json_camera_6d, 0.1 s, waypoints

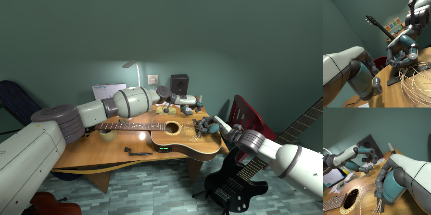R 213 107 685, -86 20 47, 27 -60 75, 0, tips 22 51 132, 28 64 135, 9 56 78. L 207 34 745, 50 63 59, -86 44 26, 5, tips 24 -40 133, 27 -76 135, 8 -54 93. Base. Head -6 40. Camera 636, 0 -76 -64
{"right": {"position": [0.213, 0.107, 0.685], "rotation": [-0.427, -0.779, -0.460, 0.275, -0.596, 0.754], "gripper": 0.000, "thumb": [0.022, 0.051, 0.132], "index": [0.028, 0.064, 0.135], "middle": [0.009, 0.056, 0.078]}, "left": {"position": [0.207, 0.034, 0.745], "rotation": [0.093, 0.641, -0.762, -0.861, 0.436, 0.262], "gripper": 0.005, "thumb": [0.024, -0.040, 0.133], "index": [0.027, -0.076, 0.135], "middle": [0.008, -0.054, 0.093]}, "base": [0.000, 0.000, 0.000], "head": [-0.100, 0.700]}

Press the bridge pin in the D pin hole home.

{"right": {"position": [0.213, 0.108, 0.686], "rotation": [-0.427, -0.777, -0.463, 0.276, -0.599, 0.751], "gripper": 0.000, "thumb": [0.026, 0.063, 0.126], "index": [0.030, 0.053, 0.128], "middle": [0.009, 0.056, 0.080]}, "left": {"position": [0.208, 0.034, 0.745], "rotation": [0.093, 0.636, -0.766, -0.863, 0.436, 0.257], "gripper": 0.004, "thumb": [0.024, -0.041, 0.133], "index": [0.027, -0.076, 0.135], "middle": [0.008, -0.054, 0.093]}, "base": [0.000, 0.000, 0.000], "head": [-0.113, 0.700]}
